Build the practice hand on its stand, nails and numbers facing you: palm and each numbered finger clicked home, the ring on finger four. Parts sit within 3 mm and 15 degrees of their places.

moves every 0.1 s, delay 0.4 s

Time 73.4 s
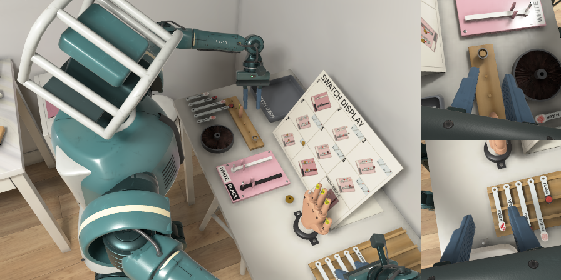C551 R583739345481585549593500536044e527673289 L530754497499583444400500501031e457694517

L498526502
L500518499
L500509499
hold
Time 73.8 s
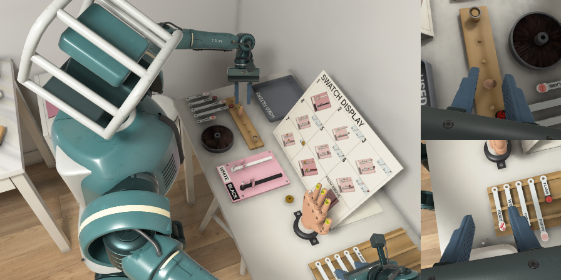C551 R583739345481585549593500536044e527673289 L525766508498583444400500503031e459698515

hold
hold
hold
L500499500500500500492
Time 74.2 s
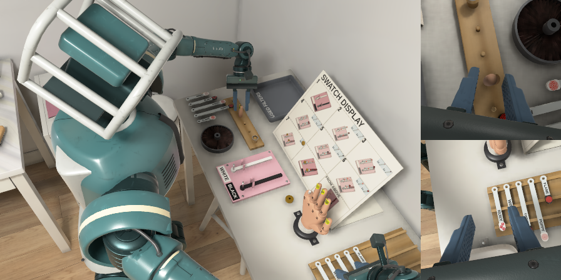C551 R583739345481585549593500536044e527673289 L525772508498583444400500503031e460700514

hold
hold
hold
L501500500500500500477
hold
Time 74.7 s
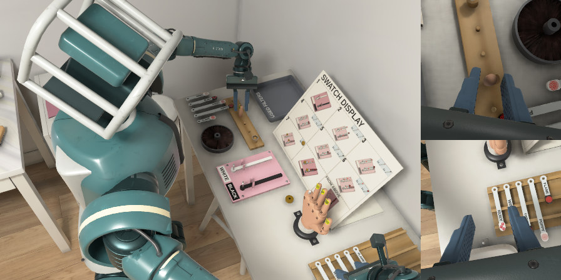C551 R583739345481585549593500536044e527673289 L525772508498583444400500503024e460700514

hold
hold
L500497500
L500489500
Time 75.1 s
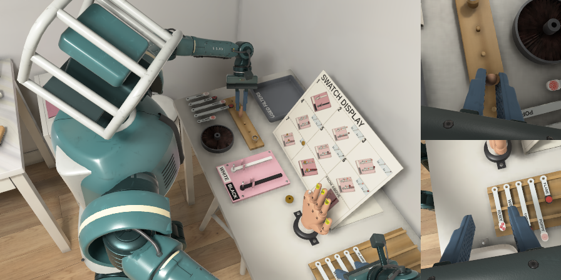C551 R583739345481585549593500536044e527673289 L525772508498583444400500503013e460700514

L500477498
L502464494500499500500
L506460485500498500500
L513467471500497500500
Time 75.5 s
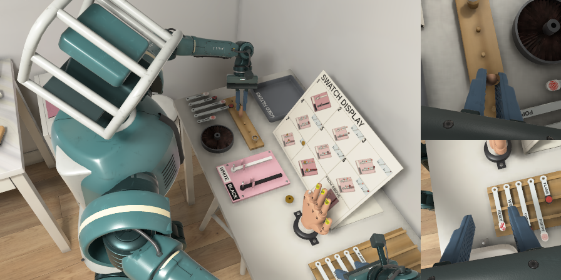C551 R583739345481585549593500536044e527673289 L525770508498583444400500503013e460699514

L518476458499496500500
L520480452499495500500
L521481450499494500500
L521482449499494500500
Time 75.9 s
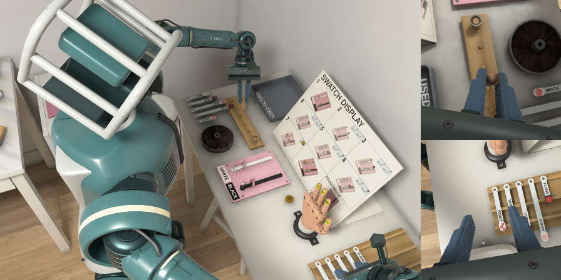C551 R583739345481585549593500536044e527673289 L528755501500583445400500501013e456693517

L522483449499495500500
L522482449499495500500
L522482450500494500500
L521482450500494500500
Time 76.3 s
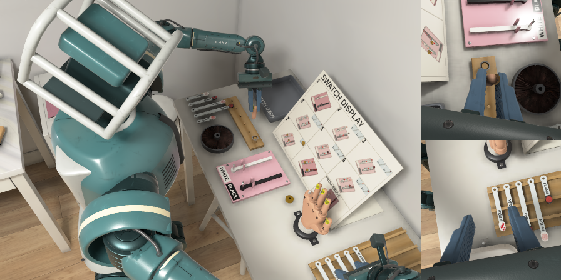C551 R583739345481585549593500536044e527673289 L536748483503583445400500494013e458694517

L521482450499495500500
L521482450499495499500
L521482450500494499500
L521482450500494500500
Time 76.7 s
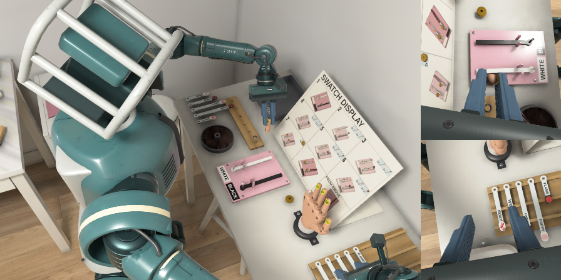C551 R583739345481585549593500536044e527673289 L546739459508583445401500485013e470698512

L521482450500495500500
L521482450499495500500
L520484452499495500500
L519489456500495500500
